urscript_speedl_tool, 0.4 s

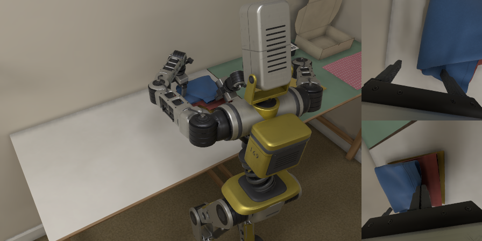R 223 1049 1329, -30 85 43, 48 52 -70, 2. L 24 1042 1387, 0 97 22, 55 18 -81, 99. Base. Camera 1100, 3 67 74, 100 -4 0

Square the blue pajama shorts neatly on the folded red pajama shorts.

speedl(in_tool([-0.001, 0.007, -0.003, 0.02, 0.01, 0.00]), a=5) # right
rq_move(255) # right
speedl(in_tool([0.000, 0.000, 0.000, 0.00, 0.00, 0.00]), a=5) # left
rq_move(24) # left
set_base([0.000, 0.000, 0.000])
